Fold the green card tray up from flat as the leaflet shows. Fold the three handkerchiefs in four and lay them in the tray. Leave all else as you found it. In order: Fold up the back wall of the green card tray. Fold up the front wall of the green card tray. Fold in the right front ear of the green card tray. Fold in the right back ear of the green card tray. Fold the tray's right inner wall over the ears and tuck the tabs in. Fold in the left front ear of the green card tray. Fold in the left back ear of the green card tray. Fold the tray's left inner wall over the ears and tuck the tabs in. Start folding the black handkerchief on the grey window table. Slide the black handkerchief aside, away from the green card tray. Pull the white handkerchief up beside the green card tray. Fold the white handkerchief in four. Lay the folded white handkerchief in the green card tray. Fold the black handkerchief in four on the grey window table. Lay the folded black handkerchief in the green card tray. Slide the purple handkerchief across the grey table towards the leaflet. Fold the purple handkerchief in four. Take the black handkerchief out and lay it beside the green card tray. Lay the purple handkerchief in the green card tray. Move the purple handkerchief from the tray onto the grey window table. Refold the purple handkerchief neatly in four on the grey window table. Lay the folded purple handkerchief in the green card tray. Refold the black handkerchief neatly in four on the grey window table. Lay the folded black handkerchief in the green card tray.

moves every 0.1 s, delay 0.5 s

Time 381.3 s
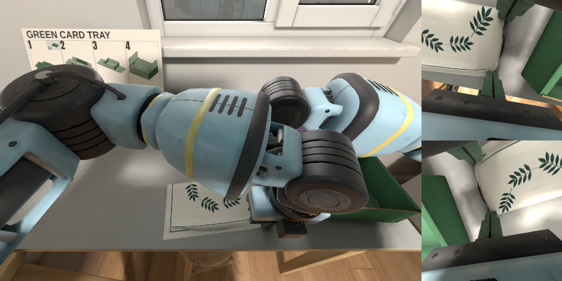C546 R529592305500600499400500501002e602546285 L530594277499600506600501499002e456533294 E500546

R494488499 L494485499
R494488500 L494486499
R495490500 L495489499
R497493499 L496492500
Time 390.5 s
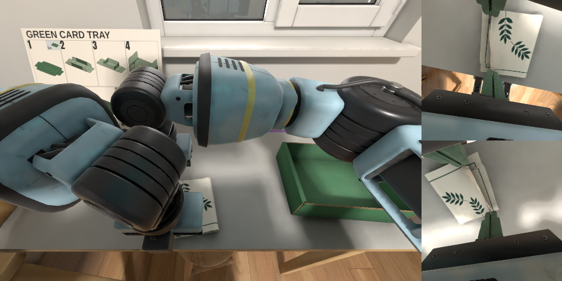C546 R476586300500600499400500501002e553537295 L483588272500600506600500500002e409533291 E500546

R499505500 L499504500
R497509499 L498508500
R496511499 L497510500
R497509500 L497509500
R498506500e498500500 L498506500
Le498499500
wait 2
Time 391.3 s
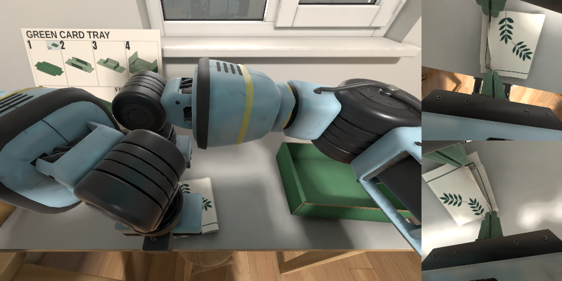C546 R476588300500600499400500501002e552538295 L483589272500600506600500500002e408534291 E500546

hold
R500500501500500500510 L500500500500500500510
R500500501500500500508 L500500500500500500508
R500500500
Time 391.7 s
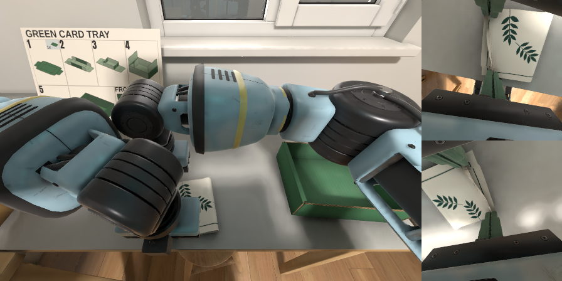C546 R475590300500600499400500501002e552538295 L482592272500600506600500499002e407535291 E500546

hold
R500500500500500500509 L500500500500500500509
hold
hold
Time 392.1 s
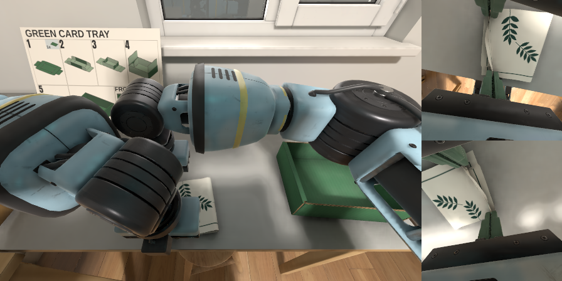C546 R475590300500600499400500501002e552538295 L482591272500600506600500499010e407534291 E500546

hold
R500500500500500500506 L500500500500500500506
hold
hold
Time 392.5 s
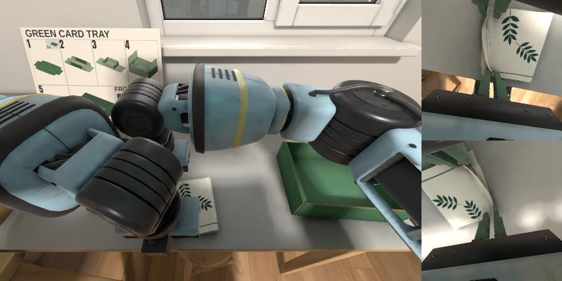C546 R475590300500600499400500501017e552538295 L482591272500600506600500499011e407535291 E500546

hold
R500495500 L500493500
R501490500 L499486500
R503486500 L494483501500504500500
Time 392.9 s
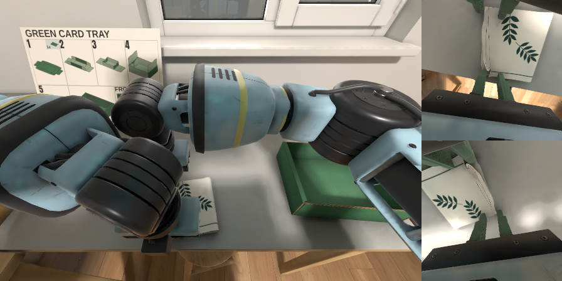C546 R475590300500600499400500501024e552538295 L482591272500600506600500499024e407535291 E500546

R506486501500501500500 L488483502499508500500
R511488504500504500500 L481486504498511500500
R515491506500507500503 L477490505498514500503
R518493506500508500500 L476491505499515500500
R519494506500508499500e518493500 L476491504499515501500e473497484
